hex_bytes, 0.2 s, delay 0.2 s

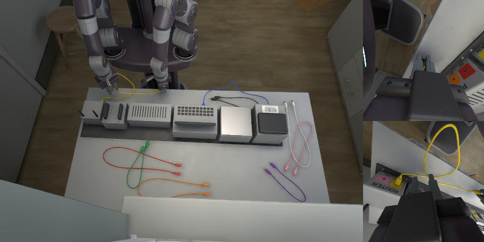R -370 1063 653, 0 100 -1, 80 0 60, 28. L -119 1107 675, -1 100 0, 26 0 -96, 11. Base. Camera 1139, -2 91 41, 100 2 0

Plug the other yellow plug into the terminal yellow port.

7968147857D378E65EB477C28577587E47609A2FF4800800800
